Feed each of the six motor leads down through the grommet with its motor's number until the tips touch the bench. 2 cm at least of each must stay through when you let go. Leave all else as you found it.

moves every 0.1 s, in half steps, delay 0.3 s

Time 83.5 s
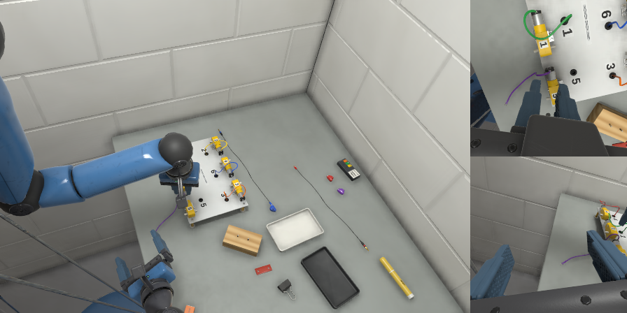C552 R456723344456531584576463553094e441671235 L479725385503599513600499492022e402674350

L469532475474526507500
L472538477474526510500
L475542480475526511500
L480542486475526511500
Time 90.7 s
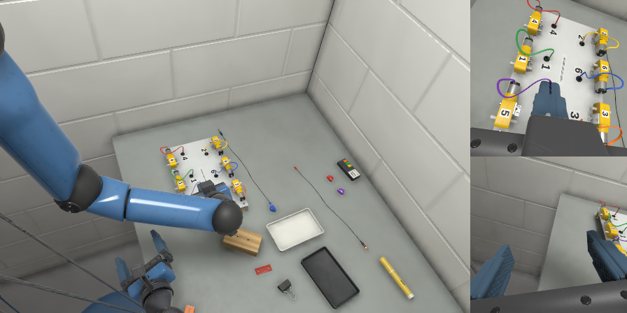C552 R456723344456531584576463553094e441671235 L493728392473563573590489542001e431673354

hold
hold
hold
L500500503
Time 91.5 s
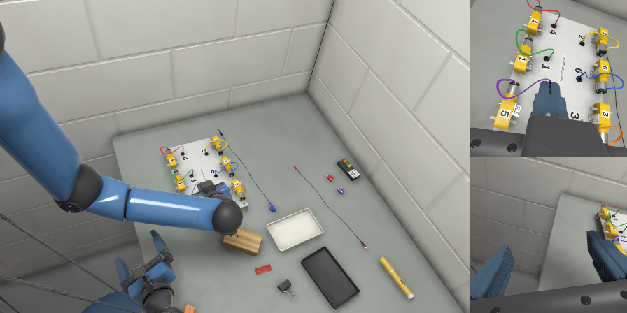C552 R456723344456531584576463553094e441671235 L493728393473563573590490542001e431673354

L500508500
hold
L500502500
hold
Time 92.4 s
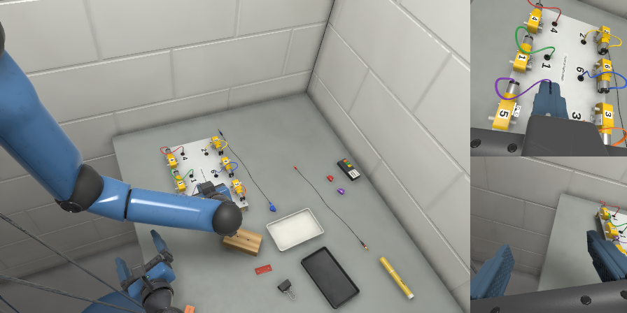C552 R456723344456531584576463553094e441671235 L493730393473563573590490542001e431673354

L497512495507500495500
L498512496507500495500
L498510496505500497500
hold
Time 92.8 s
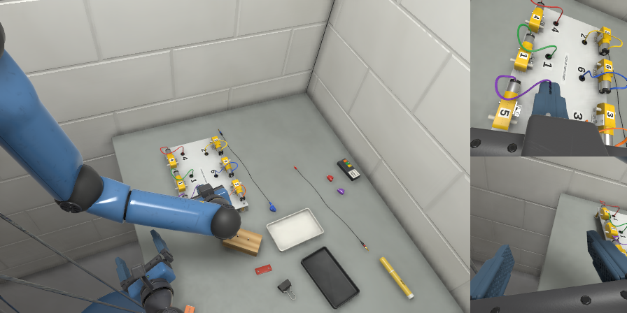C552 R456723344456531584576463553094e441671235 L492732392474561575590486542001e431673353

hold
L499500502
hold
L500500500
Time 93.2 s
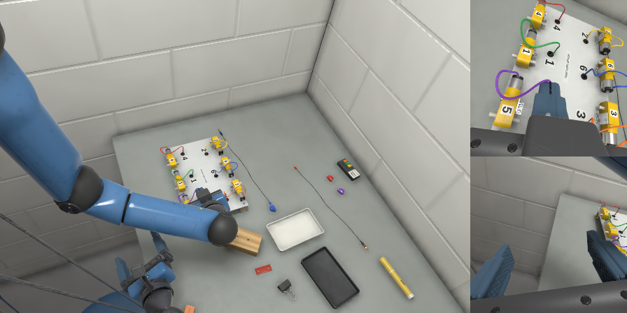C552 R456723344456531584576463553094e441671235 L492733392475559577589483542001e431673353

hold
hold
hold
hold
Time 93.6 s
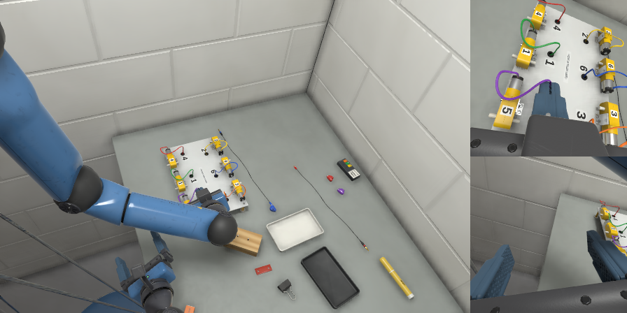C552 R456723344456531584576463553094e441671235 L492734392475559577589483542001e431673353

hold
L499500502
L499504502
L498508499
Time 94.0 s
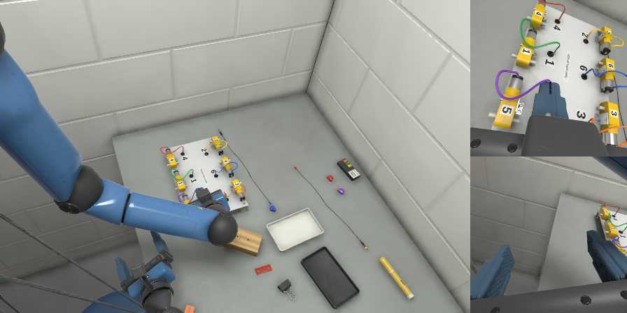C552 R456723344456531584576463553094e441671235 L492734392475559577589483542001e431673353

L500512497496502505500
L499512494492506509500
L502512491491508511500
L503512490491508511500
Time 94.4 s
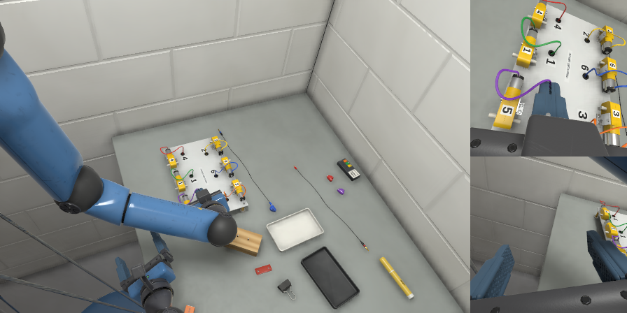C552 R456723344456531584576463553094e441671235 L492735392475559577589483542001e431673353

L504512493492508509500
L501510496494506508512
L500506500496504505500
hold
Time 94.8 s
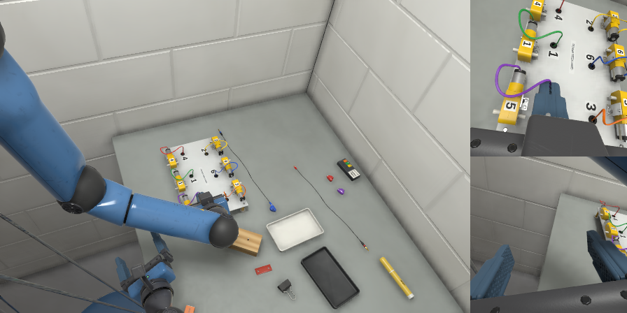C552 R456723344456531584576463553094e441671235 L492738390475562574593494537001e433673353

L500500500
hold
hold
hold
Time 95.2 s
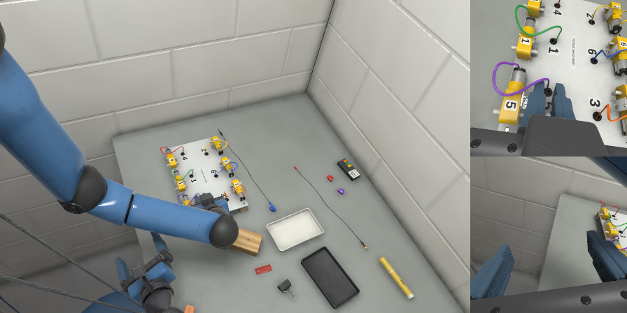C552 R456723344456531584576463553094e441671235 L492739390475563573594496535013e433672353

L504480470496506499509
L504458441491512498540
L491440436490514500540
L475430446489514501540
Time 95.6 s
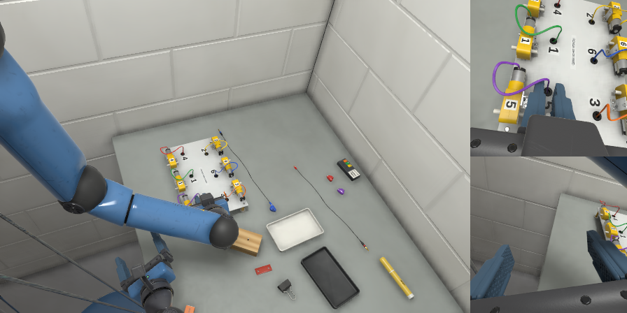C552 R456723344456531584576463553094e441671235 L493738389475563573594497535013e433672353

L465426461489516501540
L464428475490516500540
L475442487490514500540
L485460496492512501540
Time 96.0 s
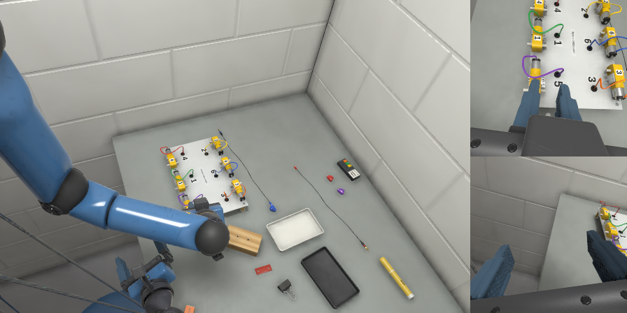C552 R456723344456531584576463553094e441671235 L490725376484569570597498524031e424674352

L493480499496508502540
L498494499499502502527
hold
hold
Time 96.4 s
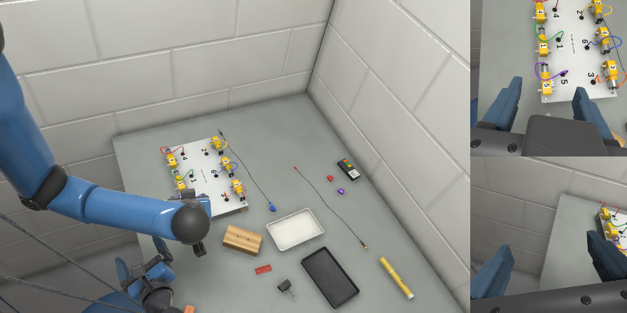C552 R456723345456531584576463553094e441671235 L485713373492574566599499513081e413675355

hold
hold
hold
hold
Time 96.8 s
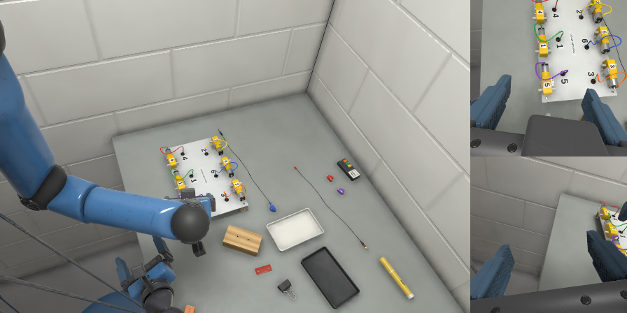C552 R456723344456531584576463553094e441671235 L485713373491574566599500514094e413675355

hold
hold
hold
hold
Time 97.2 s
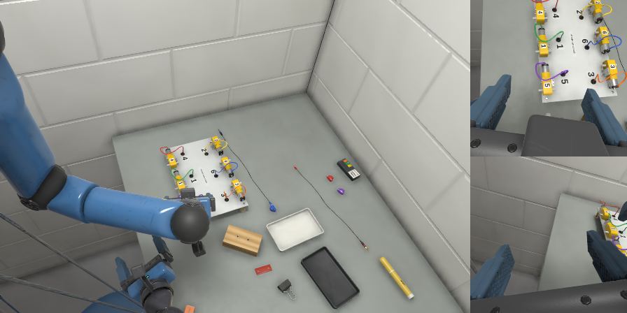C552 R456723344456531584576463553094e441671235 L485713373491574566599500514094e413675355

hold
hold
hold
hold
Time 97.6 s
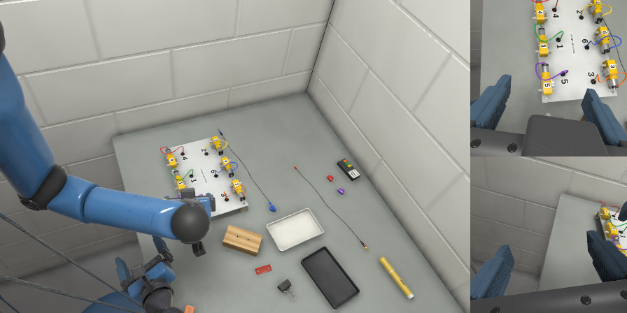C552 R456723344456531584576463553094e441671235 L485713373491574566599500514094e413675355

done
